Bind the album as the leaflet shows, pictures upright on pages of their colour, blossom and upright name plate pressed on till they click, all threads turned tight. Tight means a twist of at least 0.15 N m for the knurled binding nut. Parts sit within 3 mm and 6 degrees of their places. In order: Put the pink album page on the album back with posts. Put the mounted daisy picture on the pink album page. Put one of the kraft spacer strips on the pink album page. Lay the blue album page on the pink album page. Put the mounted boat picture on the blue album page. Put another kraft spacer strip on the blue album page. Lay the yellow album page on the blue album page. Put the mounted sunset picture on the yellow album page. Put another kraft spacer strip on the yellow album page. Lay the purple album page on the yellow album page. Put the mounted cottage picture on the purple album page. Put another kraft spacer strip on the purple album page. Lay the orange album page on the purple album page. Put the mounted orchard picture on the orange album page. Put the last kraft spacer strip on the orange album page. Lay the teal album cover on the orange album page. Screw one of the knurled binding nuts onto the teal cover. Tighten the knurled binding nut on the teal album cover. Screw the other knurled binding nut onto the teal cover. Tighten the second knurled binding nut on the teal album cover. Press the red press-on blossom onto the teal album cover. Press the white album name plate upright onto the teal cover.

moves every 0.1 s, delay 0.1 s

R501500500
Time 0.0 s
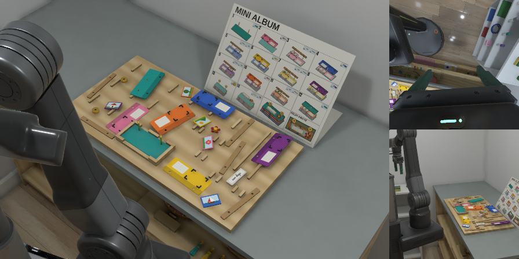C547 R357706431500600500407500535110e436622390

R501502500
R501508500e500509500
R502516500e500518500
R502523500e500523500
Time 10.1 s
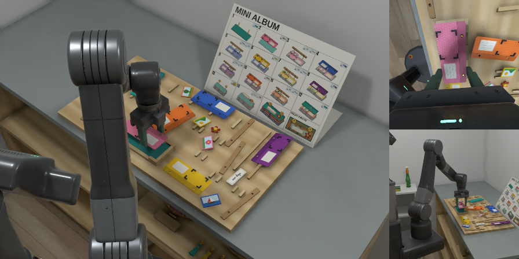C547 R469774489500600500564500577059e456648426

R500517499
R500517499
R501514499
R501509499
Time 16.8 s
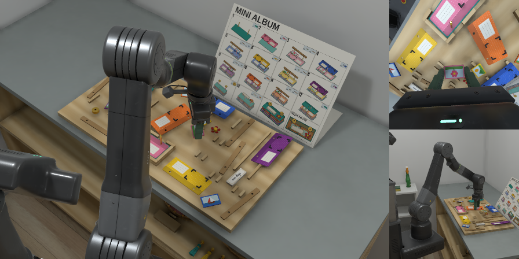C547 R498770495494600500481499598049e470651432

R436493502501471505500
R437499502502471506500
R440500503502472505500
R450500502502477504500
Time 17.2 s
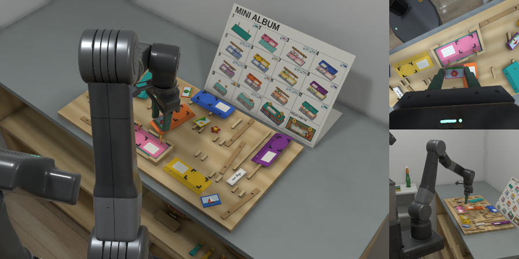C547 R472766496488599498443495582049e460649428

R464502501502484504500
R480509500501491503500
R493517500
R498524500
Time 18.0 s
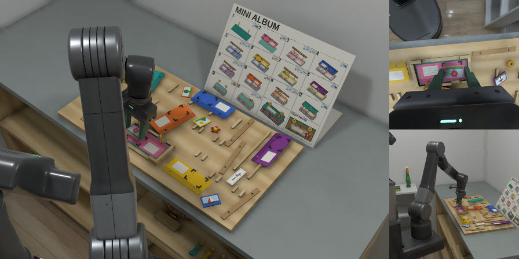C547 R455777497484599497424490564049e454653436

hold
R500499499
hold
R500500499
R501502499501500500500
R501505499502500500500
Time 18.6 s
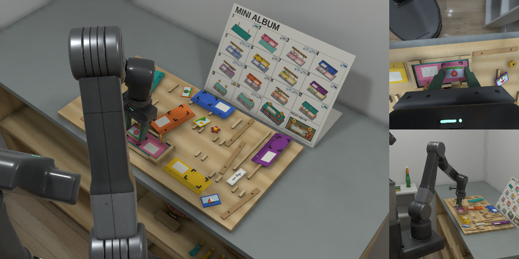C547 R455778497484599497424489564049e454653436

R501505499
R500504499
R501502498
R501501496500500499500
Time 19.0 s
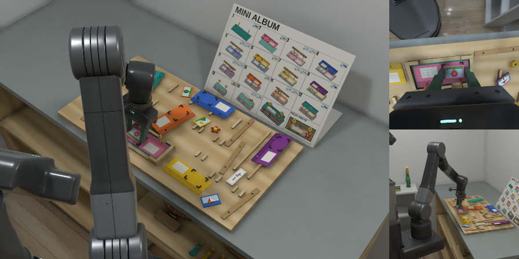C547 R455780497484599499424488564049e454653437

R501500497498500496500
R499501499495500494500
R499502500492500498500
R500502499490500503500
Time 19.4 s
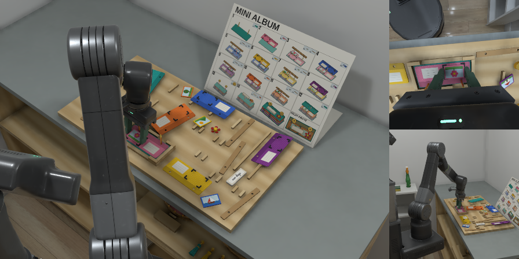C547 R456781497489599495423494564049e452654438

R501501500491500505500
R500501500492500505500
R500500499495500503500
hold
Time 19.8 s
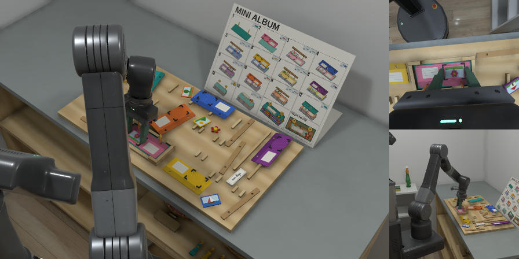C547 R455782497483597481424499564049e454658445

hold
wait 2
R501499499
hold
R501499499
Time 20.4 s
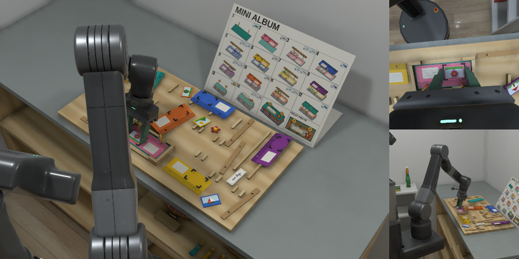C547 R456782497483597481423499564049e454658445

hold
hold
hold
R500499499500500500510
R500499499500500500508
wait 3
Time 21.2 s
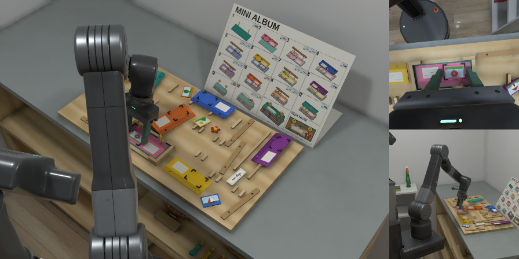C547 R456782497483596480423499564057e454658445

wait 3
R501497499
R501493499
R503486497
R507481492
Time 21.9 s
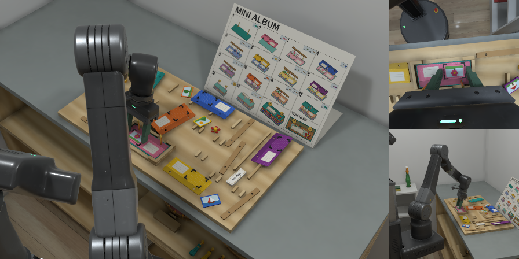C547 R456780497483596480423499564057e454658444

R519484482501501499500
R530490473502502497466
R539497464503503496500
R544501459504503496500
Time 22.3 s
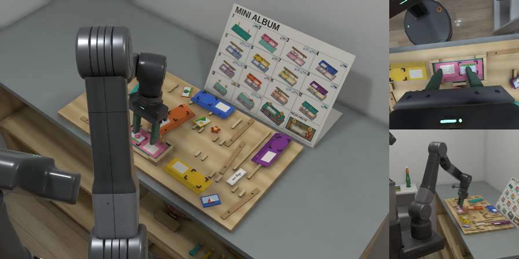C547 R465775488485597483425500566057e457653436

R547503457504503496500
R547504457503503496500
R547505457503503496500
R546505457504503496500
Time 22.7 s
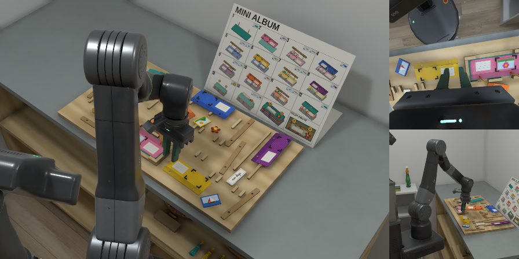C547 R487777468490599489428500570023e466647422

R547505457504503495500
R547505457503503495500
R547505458503503496500
R546505458503503496500
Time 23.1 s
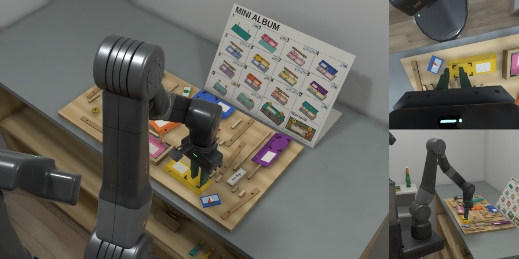C547 R507779450495600496432500573023e473645414

R543505461503503496500
R537504466503502496500
R526502476502501497500
R515501487501501498500
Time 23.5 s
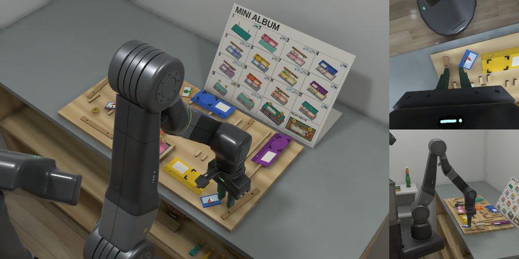C547 R522781436498600500434499575023e479644410

R506500495
hold
hold
hold
hold
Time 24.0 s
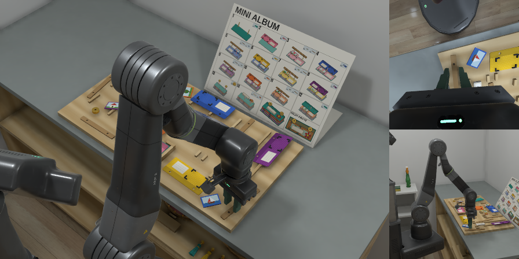C547 R524781434500600500435499576023e481644408

hold
R499500501
hold
R499500500
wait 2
R500504500
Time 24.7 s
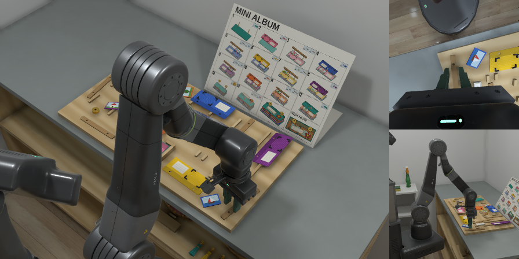C547 R524781434500600500435499576023e481645409

R500508500
R500510500
R500510500
R500509500
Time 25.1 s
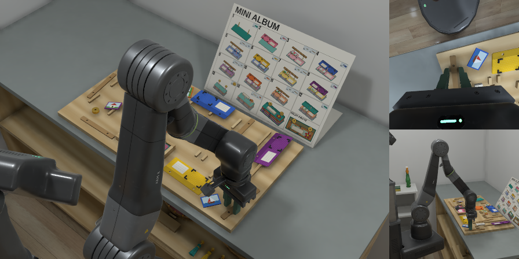C547 R524785434500600500435499576023e483646412

R500506500
hold
R499500499
R499500500500500500486
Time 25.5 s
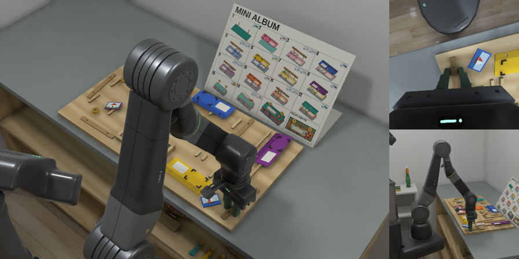C547 R524786435500600500435499576023e485647413

hold
hold
hold
hold
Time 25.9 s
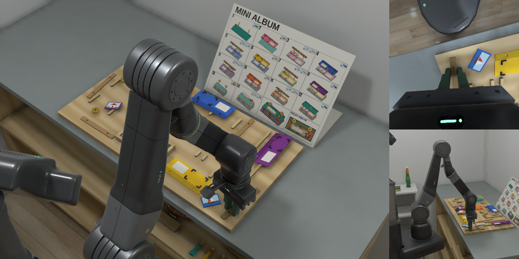C547 R524787435499600500435499576014e485647414

hold
hold
R500500499500500500494
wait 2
R499494500
R499487501
R497474503500497500500
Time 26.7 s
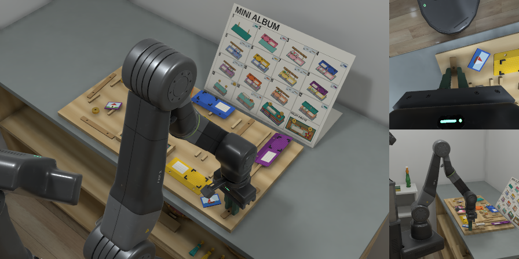C547 R524784435500600500435499576014e483646411

R493464507500493500500
R483467517500485500500
R473477529500476500500
R464489539500467500500
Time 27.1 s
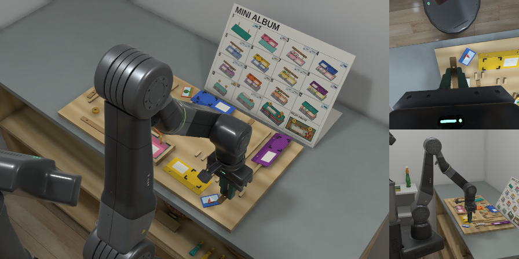C547 R518771442500600500420500560014e472642403

R460497545500462501500
R458500547500460501500
R457500547500460501500
R457500547501459501500
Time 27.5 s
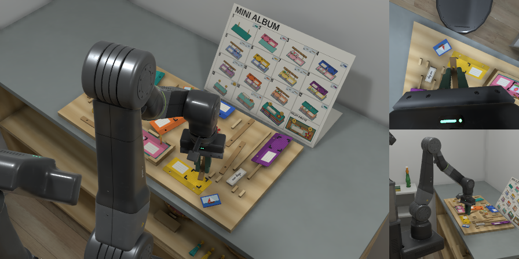C547 R503770459500600499401500514014e468642408

R458501547501459501500
R458501547500460501500
R458501546500461501500
R462500542500464501500
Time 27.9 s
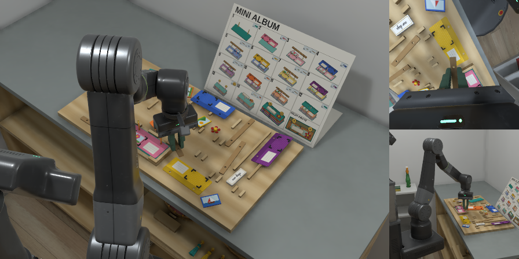C547 R485770479500600499410500456014e463645418

R468500536501469501500
R478501524501479501500
R488501512501489500500
R496500504500496500500
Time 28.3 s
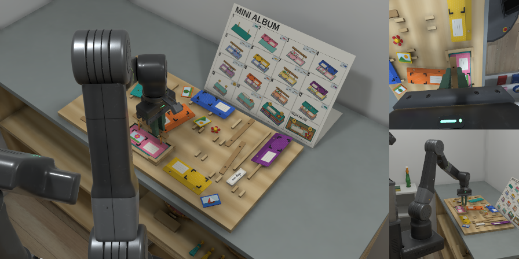C547 R473770493500600499435499424014e458649427

R499499501
hold
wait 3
R501499498
hold
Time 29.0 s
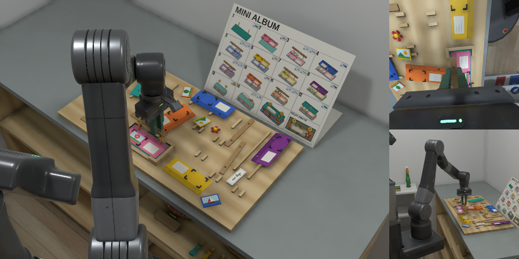C547 R473770493500600499435499424014e457649428

hold
hold
R500502499500499500500
R500504499500499501500
